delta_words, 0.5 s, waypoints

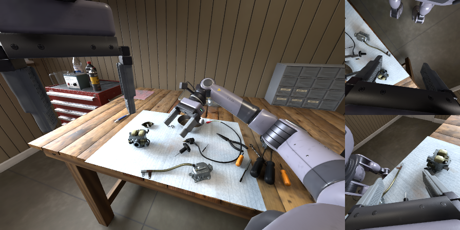R 8 265 402, -64 60 -48, -56 6 82, 94. L -116 81 167, 0 100 0, -88 0 -47, 94. Camera 402, 0 47 88, 100 0 0

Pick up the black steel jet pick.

R left 97 down 8 away 28 tipaway 5 cw 20 tipright 29 L right 0 tipaway 0
